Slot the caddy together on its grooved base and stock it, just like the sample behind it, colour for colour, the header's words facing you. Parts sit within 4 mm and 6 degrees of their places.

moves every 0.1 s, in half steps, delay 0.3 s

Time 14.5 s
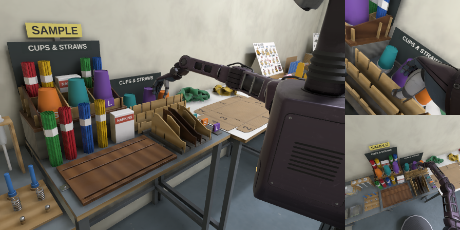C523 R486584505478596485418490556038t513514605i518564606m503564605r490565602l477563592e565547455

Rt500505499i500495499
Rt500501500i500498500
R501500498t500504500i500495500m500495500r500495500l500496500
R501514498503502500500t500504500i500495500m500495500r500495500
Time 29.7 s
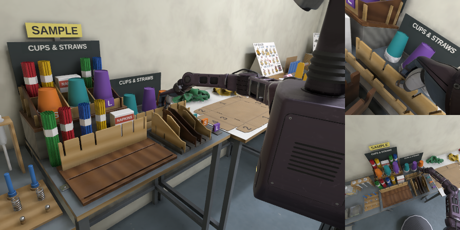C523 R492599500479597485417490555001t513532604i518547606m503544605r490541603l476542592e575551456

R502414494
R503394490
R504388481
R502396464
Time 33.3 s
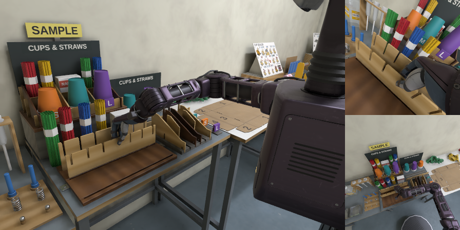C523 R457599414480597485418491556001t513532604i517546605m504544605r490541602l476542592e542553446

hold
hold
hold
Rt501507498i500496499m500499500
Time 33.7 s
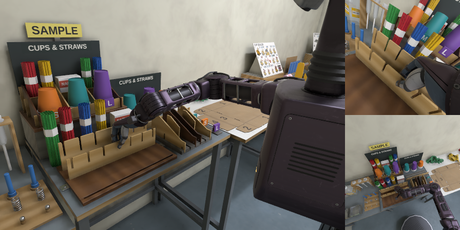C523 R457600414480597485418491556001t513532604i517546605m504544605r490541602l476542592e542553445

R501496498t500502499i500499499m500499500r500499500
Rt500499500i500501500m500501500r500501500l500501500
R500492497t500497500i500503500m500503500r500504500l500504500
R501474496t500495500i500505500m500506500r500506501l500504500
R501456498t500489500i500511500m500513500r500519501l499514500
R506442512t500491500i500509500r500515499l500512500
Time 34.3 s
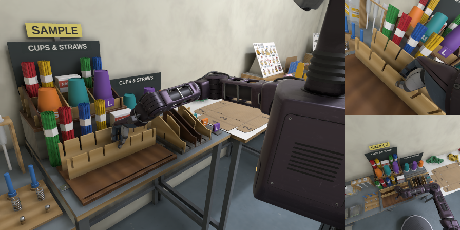C523 R457600414480597485418491556004t513530605i517548605m504545605r490542603l477543592e542552446

R513436530502500497500t500495500r500510499l500511500
R522436557504500495500l501507500e536456522
R530446580505500494500m499501500e549464527
R535460597506500495500
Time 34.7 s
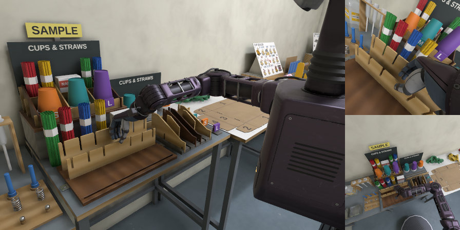C523 R458590416480597485418491556024t513520605i518558605m504557605r490558603l476556592e544547447

R537472601506500495500
R538482602506500492500
R540488600506500492500e554486515
R539492600508500493500
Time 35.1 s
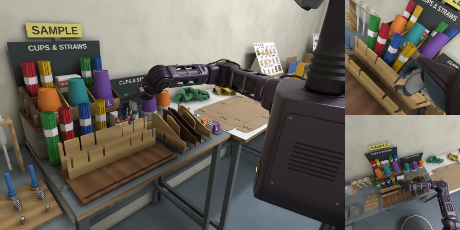C523 R464581433483598489417492556026t513520605i518558605m503559605r489559602l477561592e555542452

R542496600508500493500
R545500599507500490500
R548504596507500490500
R552508597508502493500
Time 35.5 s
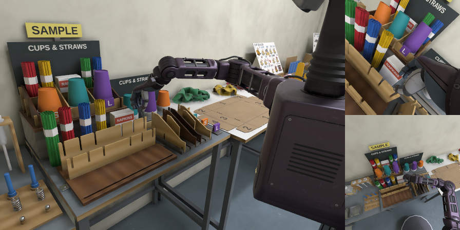C523 R474578457489599493417495555026t513520605i518558605m503559605r489559602l477561592e566540455

R556512595508502493500e539498505
R560520590506500495500
R557528583506500495500
R551550569506500495500
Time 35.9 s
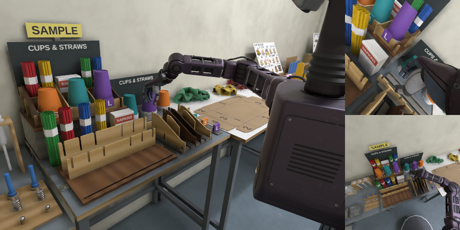C523 R485580477495600498417497556026t513520605i518558605m503559605r489559602l477561592e573541456

R540564553504500495500
R527570531
R515562514
R505540504
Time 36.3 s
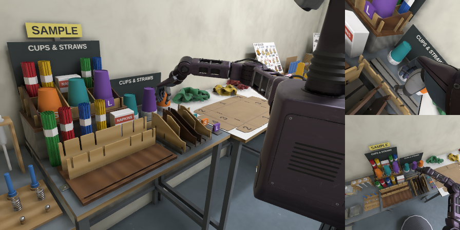C523 R494588491498600501417498555026t513520605i518559605m503559605r489560602l477561592e579544457

hold
hold
hold
R499516494t500506500i500496500m500495500r500494500l500495500
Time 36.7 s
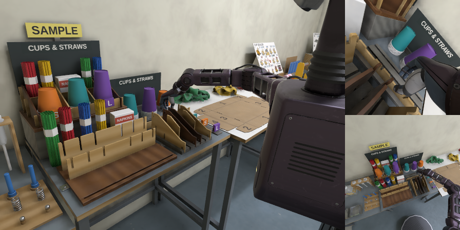C523 R497599495499600501417498555026t513520605i518559605m503559605r489560602l477561592e579547457

R499534494503500500500
R499544494t500505500i500495500m500495500r500494500l500495500
R501538496t500505500i500495500m500495500r500494500l500495500
R501522498t500504500i500495500m500495500r500494500l500495500
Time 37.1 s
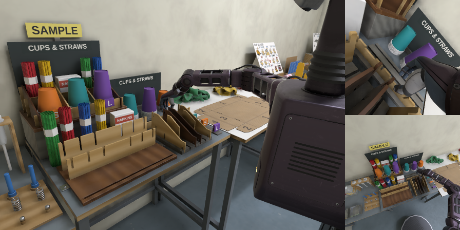C523 R497602494499600502417498555019t513524605i518556605m503555605r489555603l477557592e579548457

R501508498t500505500i500495500m500495500r500494499l500495500
Rt500505500i500495500m500495500r500494499l500495500
Rt500505500i500495500m500495500r500494500l500495500
Ri500495500m500495500l500495500
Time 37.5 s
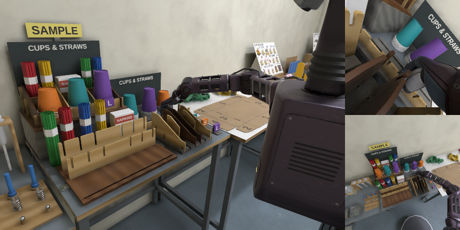C523 R497608494499600502417498555008t513529605i518550605m503549605r489548602l477551592e578550456

Rt500503499i500498499m500500499r500497500l500495500
Rt500508497i500496498m500500499
R500492497t501512496i500495498m501499499
R500478497t500510496r501498499
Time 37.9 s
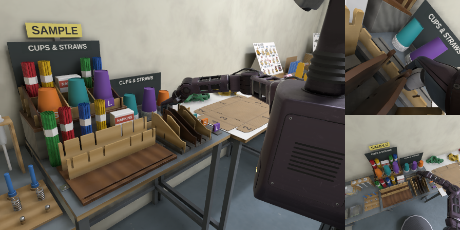C523 R497608494499600502417498555002t513531605i518547606m503545605r489542602l476545592e578550456

R501452496t500510496i499493497m500497499l500499500
R502424494t500509497e510470503
R502404487m500498499e513464502
R502394474t500510497i500494498r500499499e517466500
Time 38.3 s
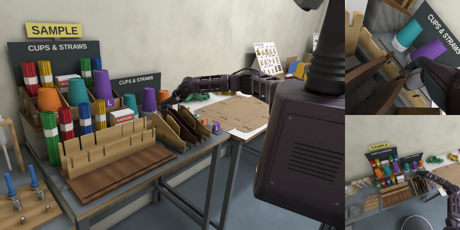C523 R497603494499600502417498555001t513533604i518547606m504545605r490542602l476543592e579549456

R504402458e521470499
R504416438
R502438418
R496460402
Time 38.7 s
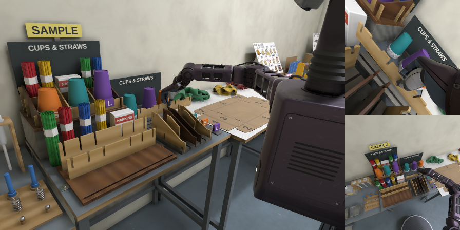C523 R497584489499600502417498555001t513533605i518547605m503545605r490542602l476543592e582542457

R489482392
R483500387
R479512386
R476518386e463494499
